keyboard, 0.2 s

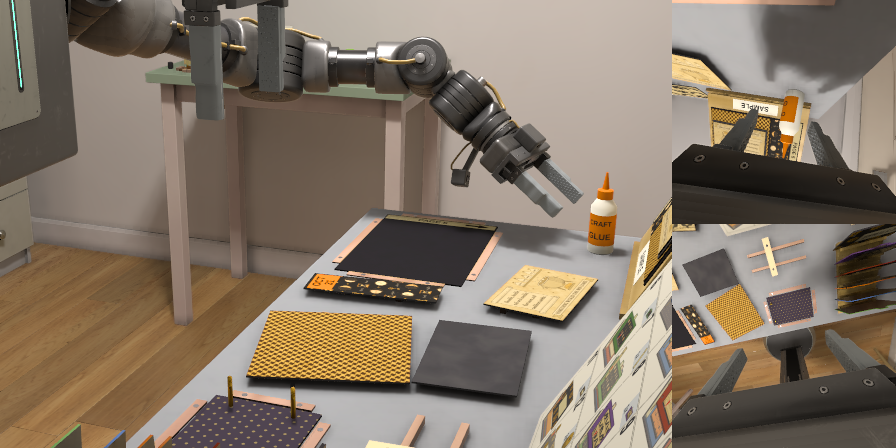R -78 159 802, 0 100 0, -34 0 -94, 110. L 325 422 1324, 67 58 -46, 56 1 83, 70. Base. Camera 493, 0 33 95, 100 0 0

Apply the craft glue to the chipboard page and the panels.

L> d5 f6 s1 x4
